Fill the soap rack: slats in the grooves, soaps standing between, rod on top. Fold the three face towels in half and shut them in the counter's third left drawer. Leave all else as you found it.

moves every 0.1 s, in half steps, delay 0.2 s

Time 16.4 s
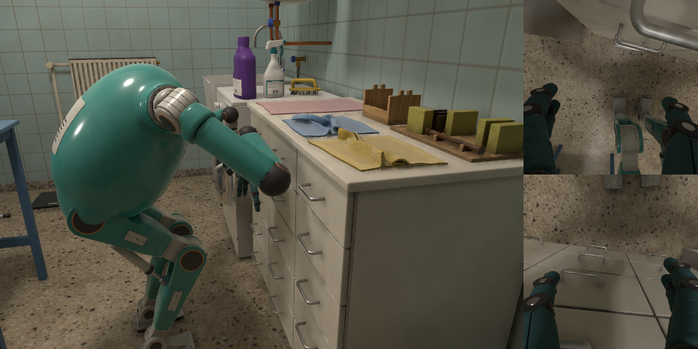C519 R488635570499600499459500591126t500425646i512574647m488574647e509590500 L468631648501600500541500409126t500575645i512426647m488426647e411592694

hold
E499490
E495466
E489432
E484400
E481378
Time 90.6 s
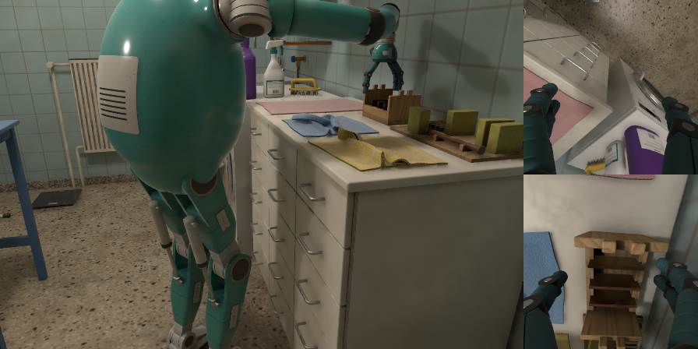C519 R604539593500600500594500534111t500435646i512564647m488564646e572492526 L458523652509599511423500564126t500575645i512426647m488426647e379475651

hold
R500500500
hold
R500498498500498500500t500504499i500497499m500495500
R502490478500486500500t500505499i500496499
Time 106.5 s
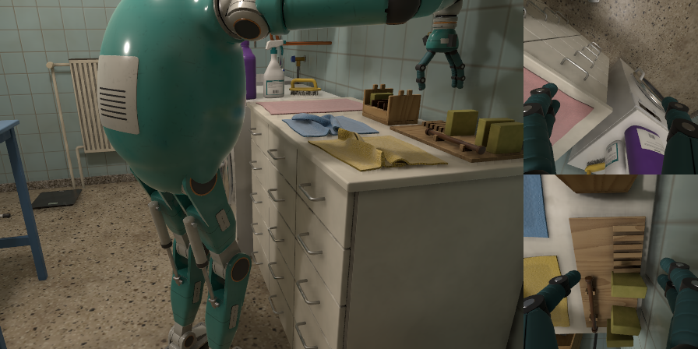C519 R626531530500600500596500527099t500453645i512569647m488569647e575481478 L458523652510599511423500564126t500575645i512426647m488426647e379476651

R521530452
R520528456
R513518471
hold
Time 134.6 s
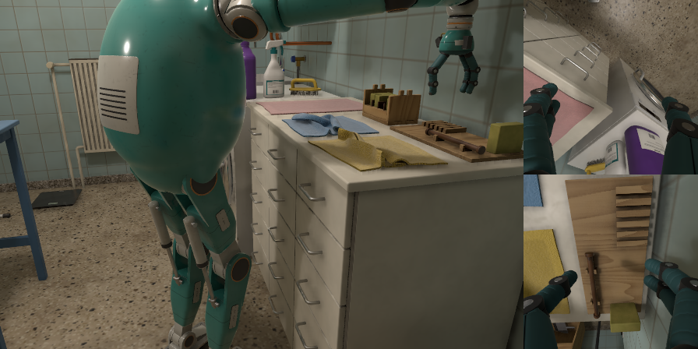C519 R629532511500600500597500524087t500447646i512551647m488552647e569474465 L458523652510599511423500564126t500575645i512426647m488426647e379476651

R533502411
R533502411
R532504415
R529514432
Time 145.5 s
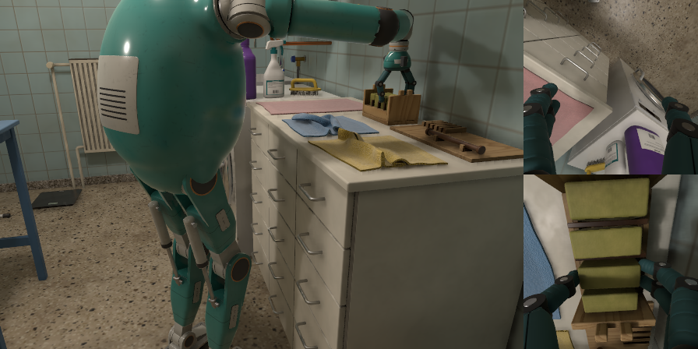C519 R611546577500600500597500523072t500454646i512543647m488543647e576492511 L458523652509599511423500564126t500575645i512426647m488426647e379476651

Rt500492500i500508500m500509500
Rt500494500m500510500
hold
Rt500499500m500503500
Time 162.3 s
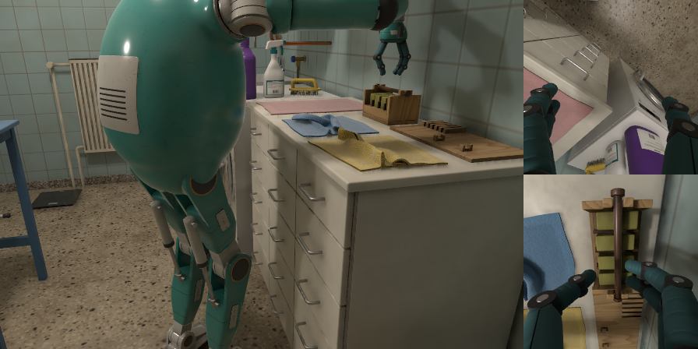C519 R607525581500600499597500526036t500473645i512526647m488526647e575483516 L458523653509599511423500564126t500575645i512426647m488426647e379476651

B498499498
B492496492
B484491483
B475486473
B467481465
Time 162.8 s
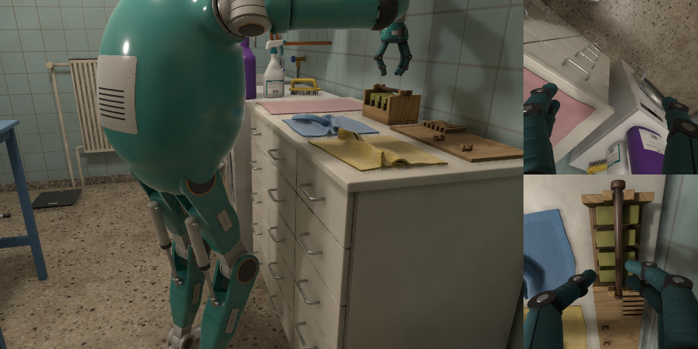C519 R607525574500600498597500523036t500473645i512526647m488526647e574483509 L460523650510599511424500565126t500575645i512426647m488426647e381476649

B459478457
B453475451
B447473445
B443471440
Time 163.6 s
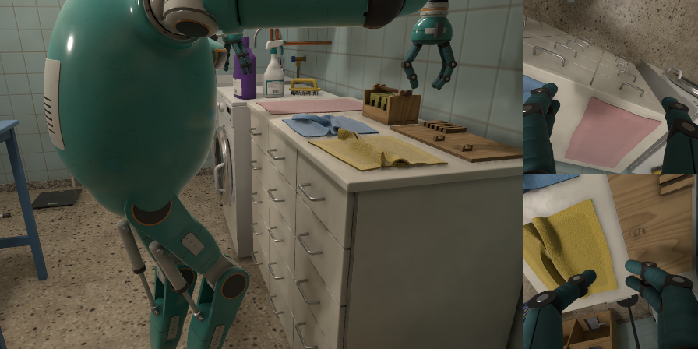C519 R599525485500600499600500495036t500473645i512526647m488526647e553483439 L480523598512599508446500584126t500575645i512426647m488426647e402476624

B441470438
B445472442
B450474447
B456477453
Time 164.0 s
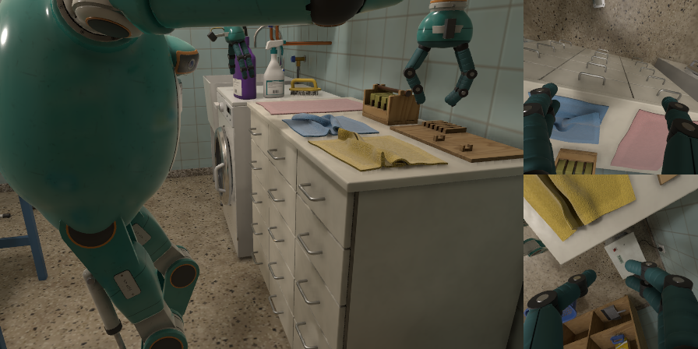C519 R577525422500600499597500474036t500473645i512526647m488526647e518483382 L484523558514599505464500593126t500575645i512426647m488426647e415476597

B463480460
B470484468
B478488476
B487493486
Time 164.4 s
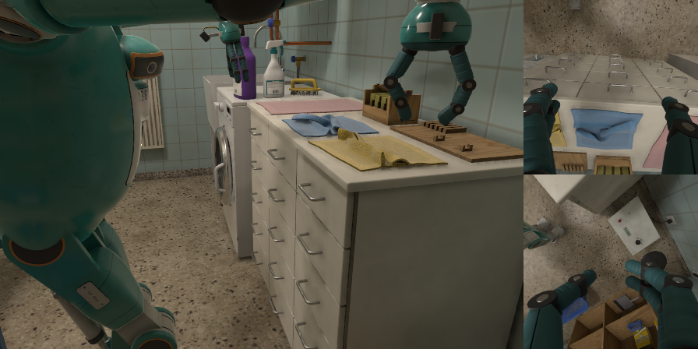C519 R560525391500600499593500464036t500473645i512526647m488526647e499483360 L483523537514599504475500597126t500575645i512426647m488426647e418476585

hold
hold
hold
hold
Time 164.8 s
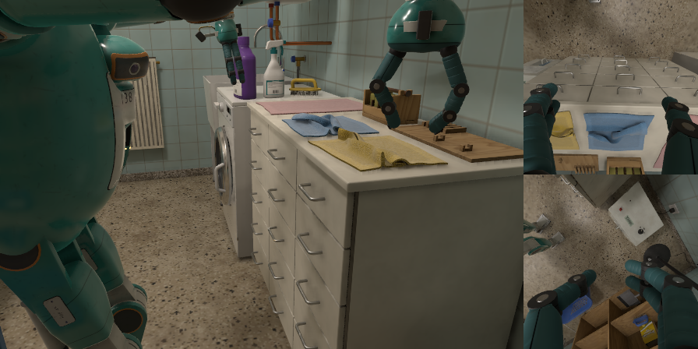C519 R555525383500600499592500460036t500473645i512526647m488526647e490483351 L483523531514599503479500598126t500575645i512426647m488426647e419476579

hold
hold
hold
hold
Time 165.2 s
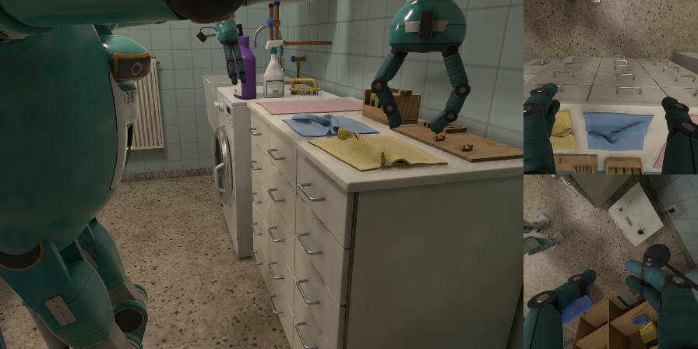C519 R555525383500600499592500460036t500473645i512526647m488526647e490483351 L483523531515599503479500598126t500575645i512426647m488426647e419476579

E509502
E534506
E568511
E601516
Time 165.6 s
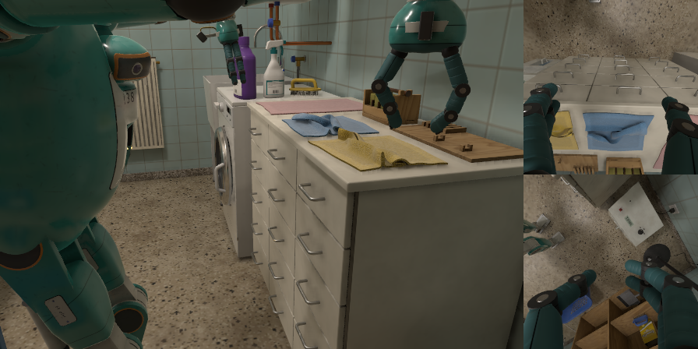C519 R555525383500600499592500460036t500473645i512526647m488526647e490483351 L483523531514599503479500598126t500575645i512426647m488426647e419476579

E622519
E626520
E613518
E584514
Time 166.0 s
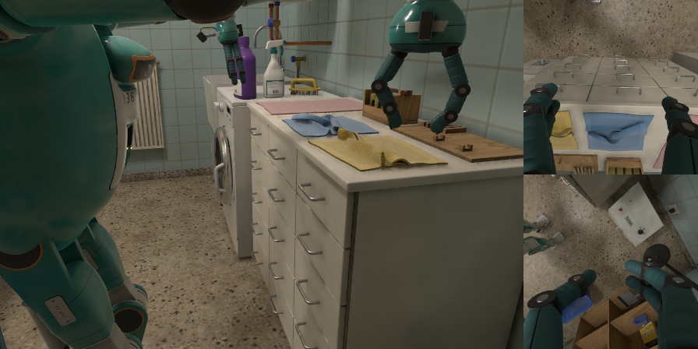C519 R555525383500600499592500460036t500473645i512526647m488526647e490483351 L483523531514599503479500598126t500575645i512426647m488426647e419476579

E549508
hold
hold
hold
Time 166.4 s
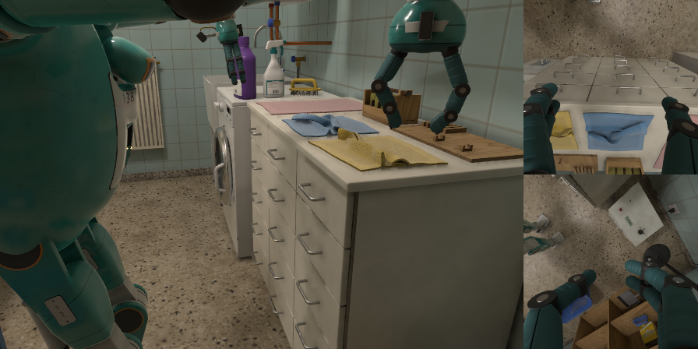C519 R555525383500600499592500460036t500473645i512526647m488526647e490483351 L483523531514599503479500598126t500575645i512426647m488426647e419476579

hold
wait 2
R495502521501494496500t500493500i500507500m500506500 L514502491497486497500t500493500i500507500m500507500
R491506541499488494500t500485500i500515500m500514500 L527508482495472497500t500488500i500512500m500512500
R489512549499486494500t500478500i500523500m500522500 L534514479493466496500t500488500i500512500m500512500
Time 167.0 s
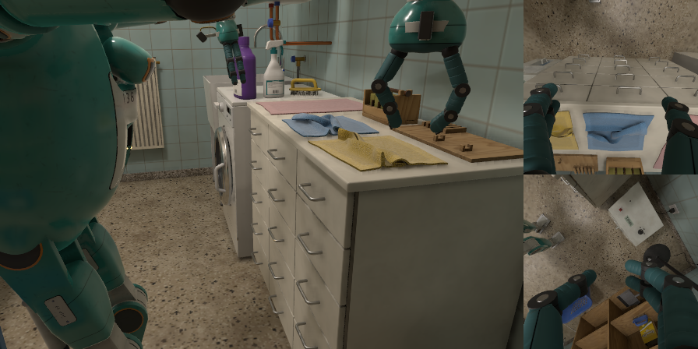C519 R555525383500600499592500461036t500473645i512526647m488526647e490483351 L483523531515599503478500597126t500575645i512426647m488426647e420476579

R491514549500486492500t500474500i500527500m500527500 L536516479493466496500t500497500i500499500m500499500
R491512549500488492500t500478500i500522500m500523499 L534516479493466494500t500497501i500502501m500502501
R489512549499486494500m500514499 L532514479493466494500t500501500i500503500m500503500
R488514551499486494500 L534514479491466494500t500499499i500503499m500503499
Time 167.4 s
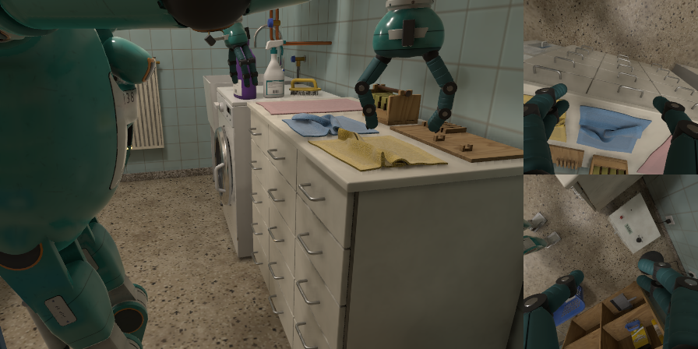C519 R553527394506600499595494470085t500449646i512550647m488550648e490486352 L490526526517599501454506589112t500564646i512435647m488435647e427480576

R488514551500486492500 L534514479491468496500t500498499i500502499m500502499
R489512549500486492500 L534516479493468496500t500497500
R491514549499486494500 L534516479493466496500t500493501i500505501m500505501
R491514549499488494500 L534514479493466494500t500500501i500502500m500502500
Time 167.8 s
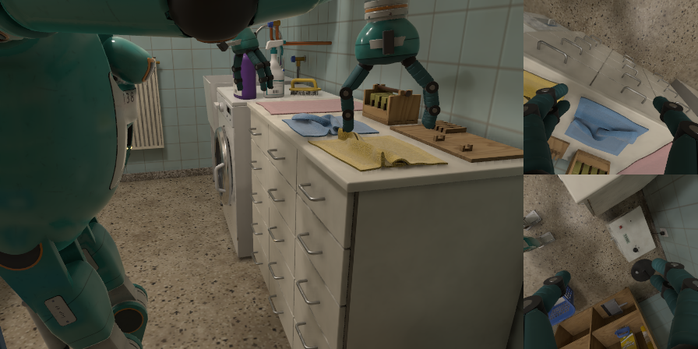C519 R551530403511599499597489479103t500439646i512559647m488559647e491487354 L496528522519598500437513576107t500563646i512439647m488439647e432482574

R489514549500486492500 L534514479493466494500t500496501i500505501m500505501
R489512549500486492500 L532514479493466494500t500502499i500499499m500499499
R489514549499486494500e506504518 L532516479493466496500
R491512549499486494500 L534516479491468496500
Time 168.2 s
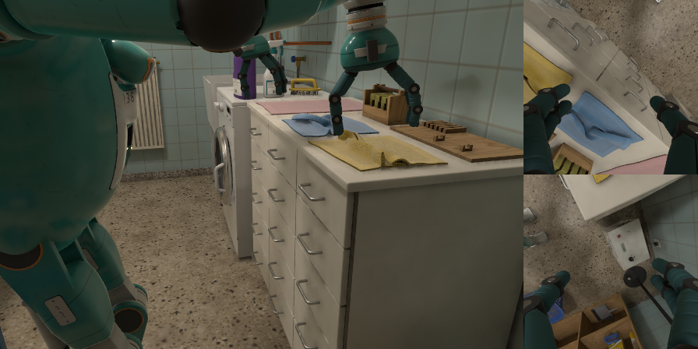C519 R548533415517599500598483490104t500439646i512559647m488559647e493490359 L504532517523597500418519554100t500559647i512442647m488442647e439487569

R489512549499486494500 L534516479491468494500
R489512549500486492500 L534514479493466494500i500499500m500499500
R489514547500488492500 L532514479493466496500
R489514549500486492500 L534514479493466496500
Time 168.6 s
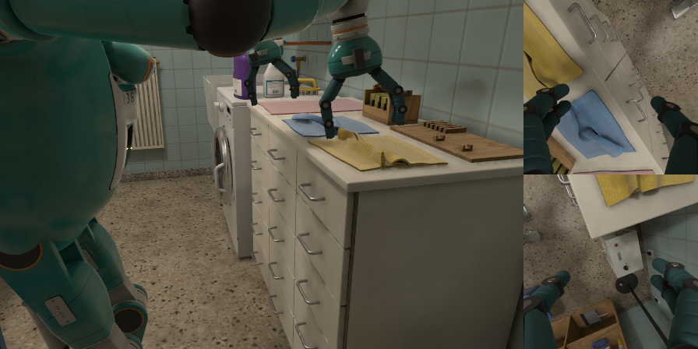C519 R546536426522598501598478501104t500439646i512559647m488559647e494492364 L512535512526597500408525531103t500561645i512441646m488441646e445490564

R491514549499486494500 L534516479493466496500
R491512549499486494500 L534514479493468494500e522508474
R491516547499488494500 L532518479493468494500e522510474
R495532540501490494500 L527534482495474495500e518518477
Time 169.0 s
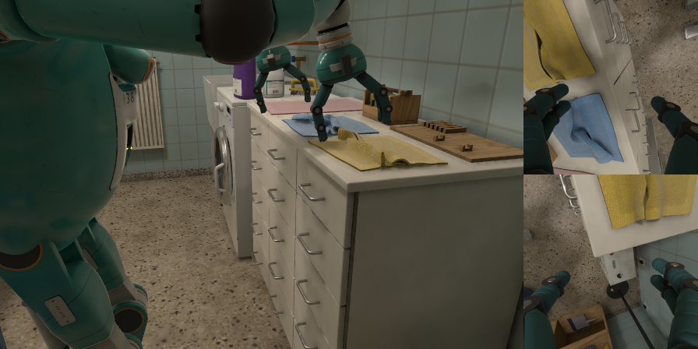C519 R545538435527596503596473509104t500439646i512559647m488559647e495493368 L518538508528596501404527509104t500561645i512440646m488440646e449493560

R499556531501492494500 L522554485499482496500
R504562528501494494500 L522560486501488494500
R502560527501494496500 L520562484501488494500
R502562527501494496500 L520562486501486494500
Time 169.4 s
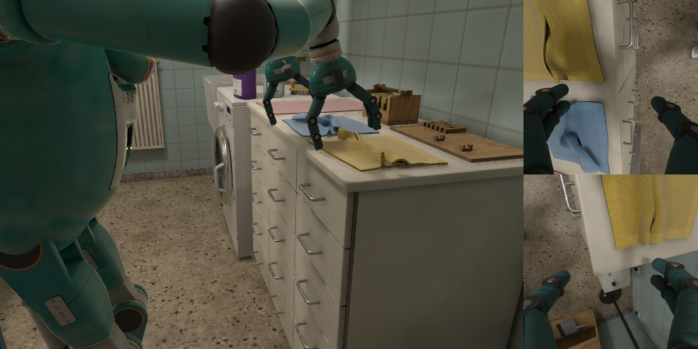C519 R544545443530595505594469516104t500439646i512559647m488559647e496497373 L524545504530595504405531489104t500561645i512440646m488440646e453497554

R502558525501496494500 L517558488501488496500
R501538515501498496500 L510536492500492498500
R501512506 L505512497
hold
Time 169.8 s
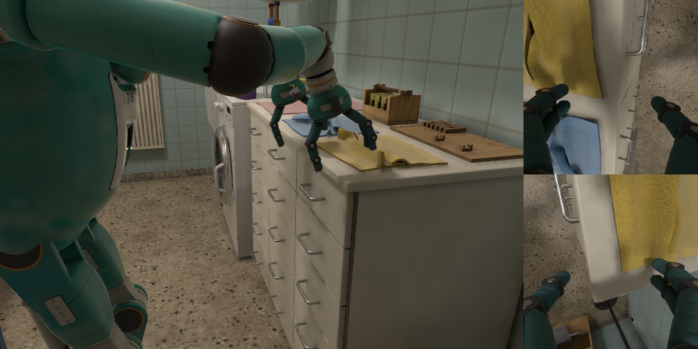C519 R545560450534594507592466520104t500439646i512559647m488559647e494505378 L528560501533594508408534480104t500561645i512440646m488440646e455505548

hold
L498502500
hold
hold
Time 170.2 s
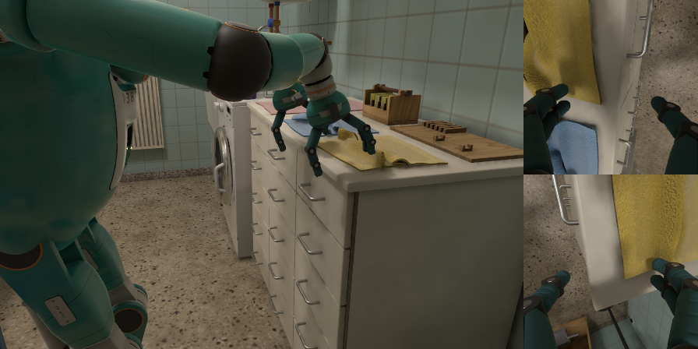C519 R545560450534594507592465520104t500439646i512559647m488559647e494505378 L529560501533594508408534479104t500561645i512440646m488440646e455505548

R500500500
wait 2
R508518502 L513514499
R513534505 L525526498
R511532505e498506510 L519526498
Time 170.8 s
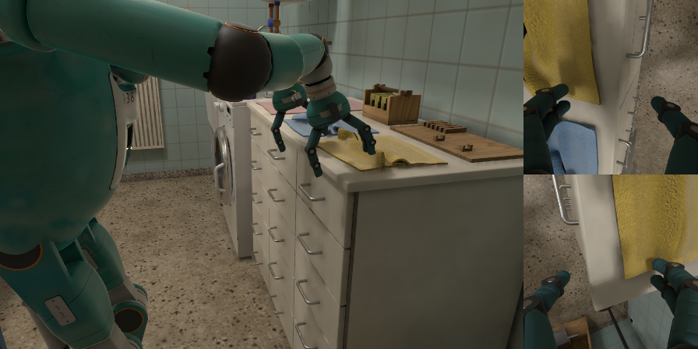C519 R545561450534594507592465520104t500439646i512559647m488559647e494506378 L530561501534594508408535480104t500561645i512440646m488440646e455506548

R506518501 L508514500
R500510500 L500510500
R496514499 L498514500
R500508500
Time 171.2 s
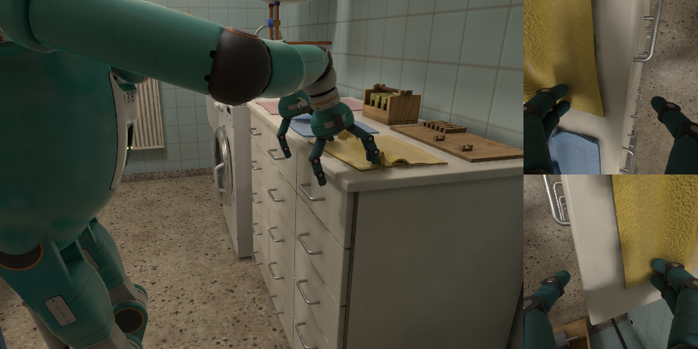C519 R547566451534594507592465520104t500439646i512559647m488559647e494507380 L532565501533594508408534480104t500561645i512440646m488440646e456507545

hold
R500502500
hold
hold
hold
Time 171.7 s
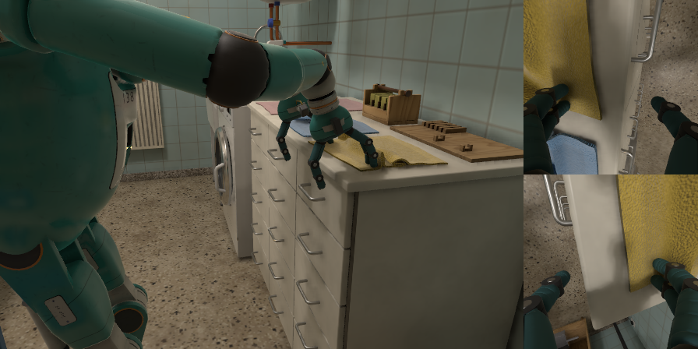C519 R547567451534594507592465520104t500439646i512560647m488560647e494508380 L532566501534594508408535480104t500561645i512440646m488440646e456508545

L500502500i500501501m500501501
L500506502
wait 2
R498502500 L498504500
R494504499 L494506499
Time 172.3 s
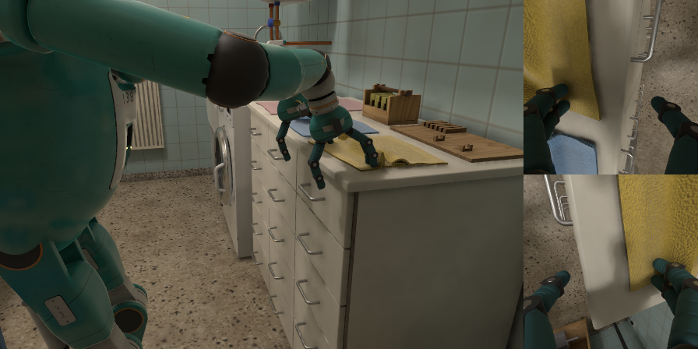C519 R547567451534594507592465520104t500439646i512560647m488560647e494508380 L532566501534594508409535480104t500561645i512439647m488439647e456508545

R482504496i500499500 L484506498
R471504493 L476504497i500503500m500503500
R465502492i500498500 L473504494
R465502490i500497500 L471504493i500504500m500504500
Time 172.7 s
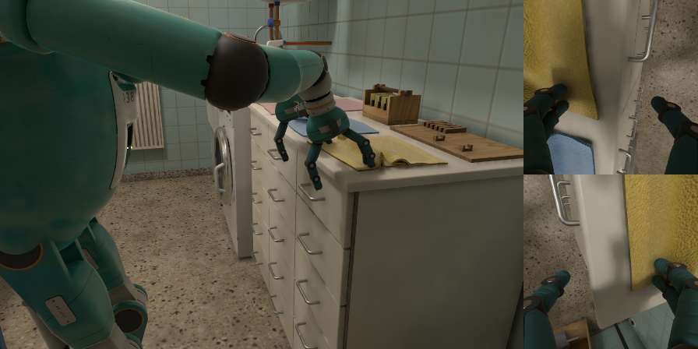C519 R543568450534594507591465520106t500439646i512562646m488561646e493509378 L529566500534594508409535480106t500561645i512438647m488438647e455509547

R465502490 L471504493500500502500i500504501m500504501
R465502492i500497500m500498501 L473502494i500505501
R465502492500500502500i500497501m500497501 L471502493m500505501
R465502492i500496501 L471504493
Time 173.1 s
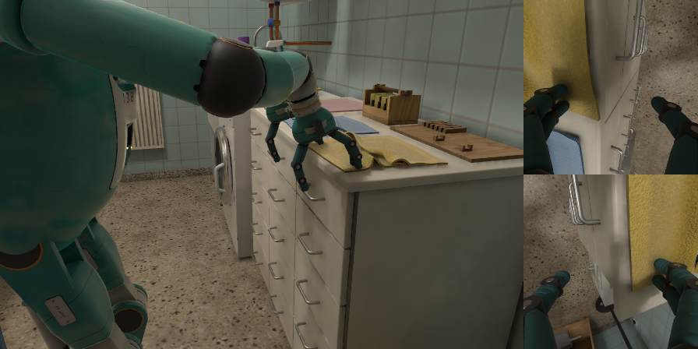C519 R537568448535594507591465520106t500439646i512561646m488562646e492510374 L524566499535593508409536480105t500561645i512438646m488439646e453509549

R465502492 L470504495i500504501e493498511
R467504490 L472504496
R479504493m500496501 L482504496
hold
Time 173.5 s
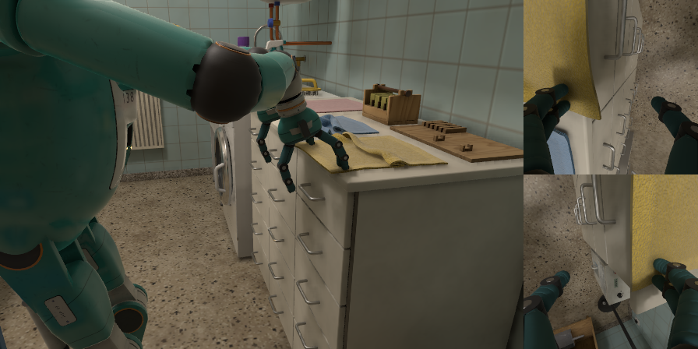C519 R529568447535594508591465520105t500439646i512561646m488561647e491511371 L519566498535593508409536480104t500561645i512440646m488440646e451510551

Rm500496500 L498504500m500504501
Ri500496501 Li500505501
Rm500496500
hold
Rm500496501
R500502500500500500500t500504500i500493501m500493501 L500504500500500500500t500496500i500507500m500507500
R504498501503500488500t500512499i500487500m500486500 L502500500503500488500t500488500i500513500m500513500
R506494501506500475500t500511500m500487500 L506494501506500475500
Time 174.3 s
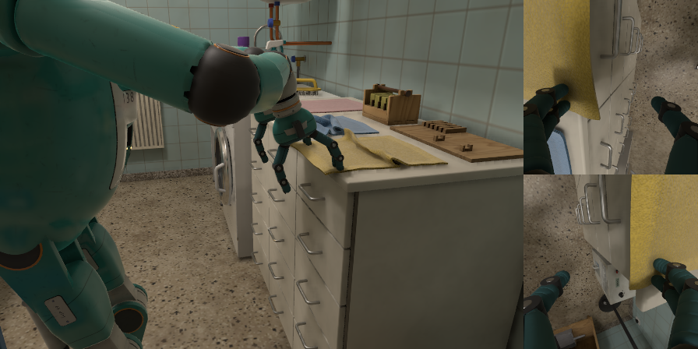C519 R528568446535593508591464520105t500439646i512560646m488560646e491512369 L517566497535593508409536479104t500561645i512440647m488440647e451510552

R508492502508500467500t500509500i500488500m500488500e494504482 L508494502508500467500t500491500i500513500m500513500
R510494502508500465500t500505500i500488500m500488500 L508496502508500465500t500495500i500512500m500512500
R510498502508500465500t500504500i500488500m500488500 L508498502508500465500t500497500i500512500m500512500
R510500502508500467500t500505500i500488500m500489500 L510500502508500465500t500495500i500512500m500512500
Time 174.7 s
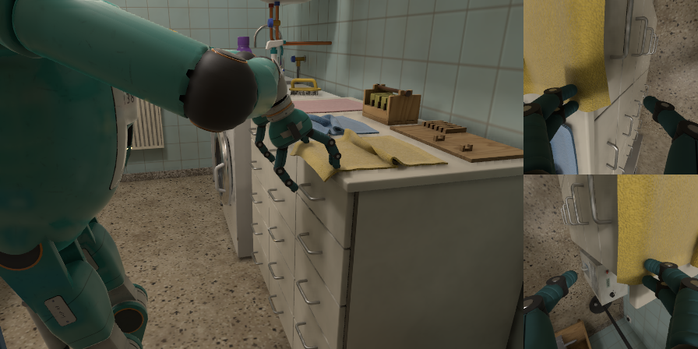C519 R530566447552585511583447518080t500450646i512547646m488546646e489513366 L519565498552585512417553481079t500549645i512454646m488454646e447512554

R510500502508498465500t500508500i500495500m500495500 L510500502508500465500t500493500i500505500m500505500
R509500504508498465500t500509500i500495500m500496500 L508502502510500465500t500491500i500505500m500505500
R507502504508500465500t500509500 L508500502508500465500t500489500e486524497
R509500504508500465500t500501500m500497500 L510500502508500465500t500498500i500504500m500504500e486522497
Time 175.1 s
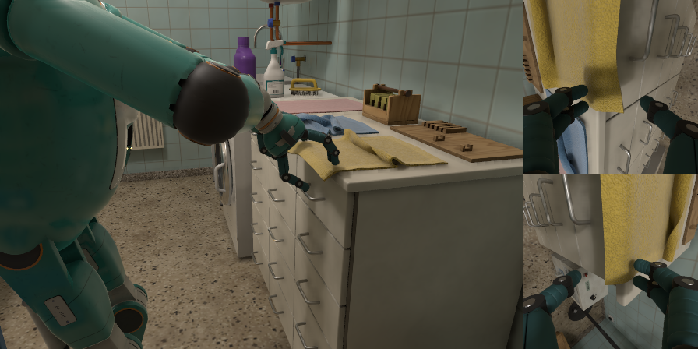C519 R532566447569570515569429515064t500455646i512536647m488535647e487517364 L521565498570570515432571484063t500545645i512465646m488465646e444516555

R510502502508500465500t500505499i500493499m500494499 L512500503508500465500t500498500i500501500m500501500
R510502502508500467500t500501500i500499500m500499500 L510502502508500467500t500498500i500502500m500502500
R506502501505500479500t500507499i500496499m500497499e494514501 L504502501504500481500t500491499i500505499m500505499
Rt500503500i500502500m500502500 L502500500502500492500t500499500i500501500m500501500
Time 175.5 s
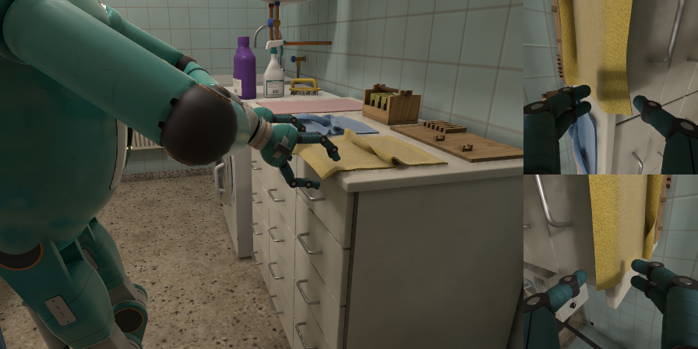C519 R535565448587547519545411510052t500462645i512531646m488531646e483525364 L524564499587546519455589490053t500538646i512467647m488467647e440524553

Lt500499500i500499500m500498500
Ri500503501m500502501
hold
L498502500m500499500
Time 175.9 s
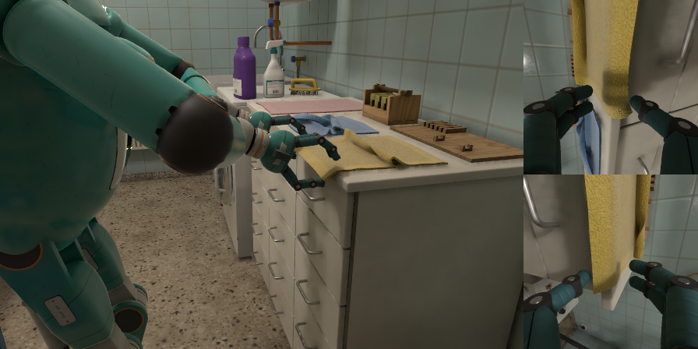C519 R535565448589540519539409509049t500466645i512532646m488532646e483525364 L524564499589540520461592491048t500534645i512469646m488469646e440525553

R498504500502500492500 L494510499504500493500i500499500
R496506499504500484500 L490518498504500484500
R494510499504500482500 L488522497504500482500
R494506499504500482500 L490518498504500482500
R496506499504498481500 L498512500504500481500
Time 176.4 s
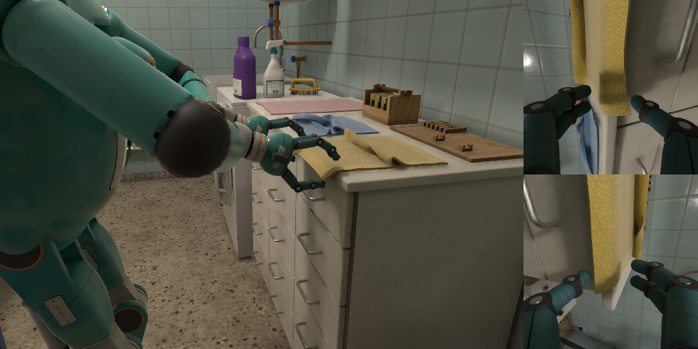C519 R535566448591535520535406508050t500466645i512533647m488533647e482527364 L523566499591535521466594492050t500534645i512468646m488467646e439527552

R500504502505498479500 L506506499505502479500e496514489
R502504502505500479500 L510502502505500479500
R504502501504500481500 L512500503504500481500
R500504500503500488500 L506502501503500488500
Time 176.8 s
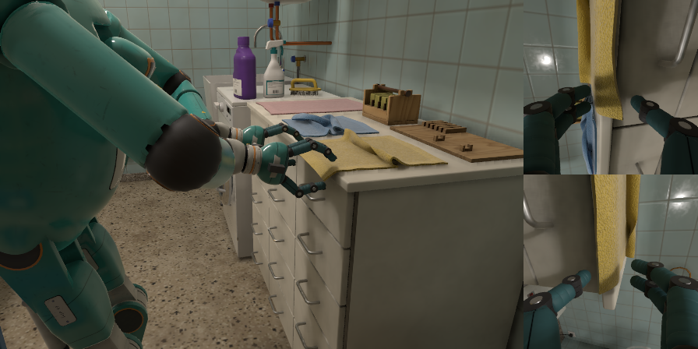C519 R534566448595521521521402505050t500466645i512533647m488533647e479531365 L523568499595521521479598495050t500534645i512467646m488467646e436532550

hold
R500500500
hold
Rt500504501i500496500m500496500 Lt500496500i500504500m500504500
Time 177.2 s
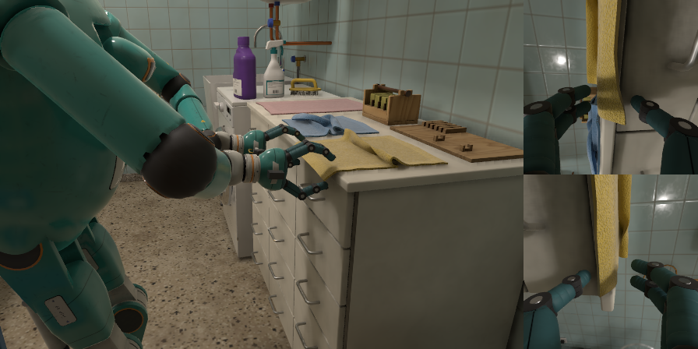C519 R535566448597512521511401503050t500466645i512533647m488533647e477534366 L524568499597512521489599497050t500534645i512467646m488467646e436534548

R500498500i500495500m500495500 L500496500t500495500i500505500m500505500
R500496500t500505500i500495500m500495500 L500492500t500495500
Rt500506500i500495500m500495500 L502490500t500495500i500505500m500505500
R500498500t500506500i500495500m500495500 L500492500t500495500i500505500m500505500
R500498500t500505500i500495500m500495500 L500492500t500495500
R500496500t500505500i500495500m500495500 L500492500t500495500i500504500m500505500
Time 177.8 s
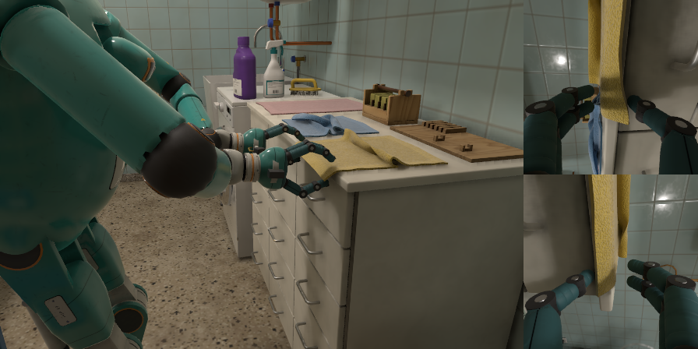C519 R535566448597512521511401503038t500472646i512528647m488527647e477533366 L525566499597512521489599497038t500528645i512473646m488473646e436533549

Rt500506500i500495500m500495500 L500492500t500495500i500504500m500504500
R500498500i500495500m500495500 L500492500t500495500i500504500m500504500
Rt500505500i500495500m500495500 Lt500495500i500504500m500504500
Rt500505500i500495500m500495500 Lt500495500i500504500m500504500
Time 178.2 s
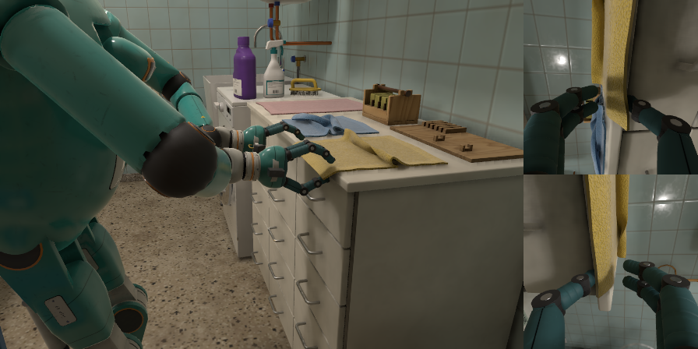C519 R535565448597512521511401503028t500478646i512523647m488522647e477533366 L525565499597512521489599497029t500523645i512477646m488477646e436533549

Rt500505500i500495500m500495500 Lt500495500i500504500m500504500
Rt500505500i500495500m500495500 Lt500495500i500504500m500504500
Rt500505500i500494500m500494500 Lt500495500i500504500m500504500
Rt500505500i500494500m500494500 Lt500495500i500504500m500504500
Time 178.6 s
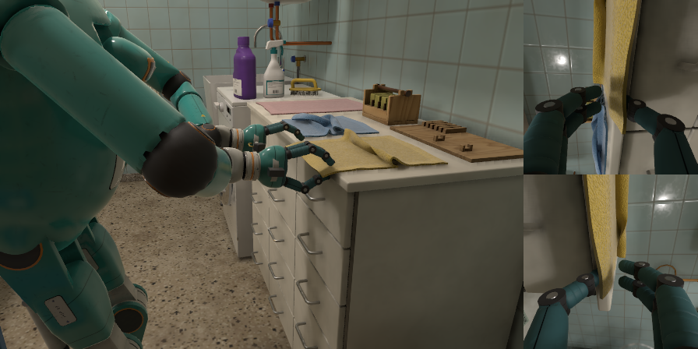C519 R535565448597512521511401503015t500485646i512517647m488516647e477533366 L525564499597512521489599497017t500517645i512482646m488482646e436533550

Rt500505500i500494500m500494500 Lt500495500i500504500m500504500
Rt500505500i500494500m500494500 L500500500t500495500i500504500m500504500
Rt500505500i500494500m500494500 Lt500495500i500504500m500504500
Rt500506499i500494499m500493499 Lt500495500i500504500m500505500
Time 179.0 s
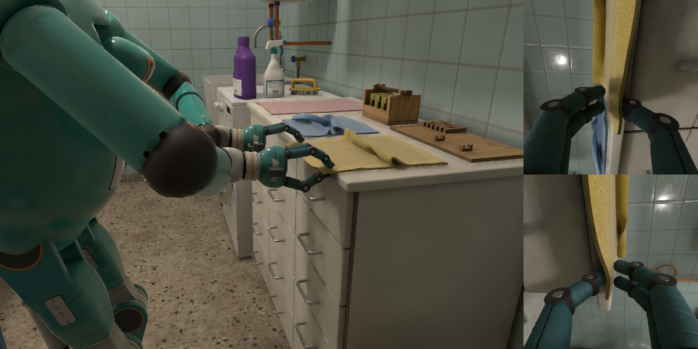C519 R535565448597512521511401503003t500490646i512510647m488510647e477533366 L524564499597512521488599497008t500511646i512486646m488486646e436533550

Rt500502499i500492499m500492499 Lt500495500i500505500m500505500
Rm500494498 Lt500494500i500505500m500505500
Ri500492498m500496498 Lt500494499i500505500m500505500
Rt500509497i500495497m500493497 Lt500496499i500507499m500506499
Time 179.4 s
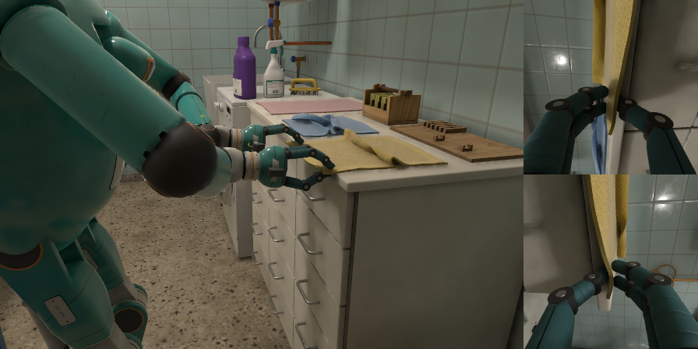C519 R535565448597512521511401503002t500489647i512508648m488508649e477533366 L524564499597512521488599497001t500508646i512490647m488490647e436533550

Rt500515494i500492495m500489495 Lt500498498i500508499m500507499
Rt500519492i500488494m500485494 Li500504499m500508499
Lm500508499
Rm500485493 Lt500493497i500506497m500504497
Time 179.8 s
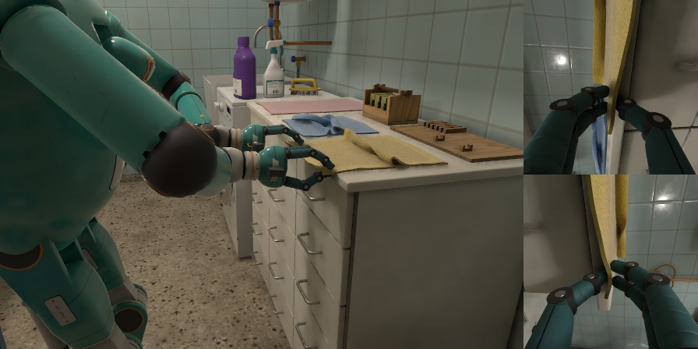C519 R535565448597512521511401503001t500490647i512507648m488508648e477533366 L524564499597512521489599497000t500509647i512492648m488493648e436533550

Lt500488495i500510496m500507496
Lt500484493i500513494m500511494
R500500500 Lt500483492i500514494m500512494
hold
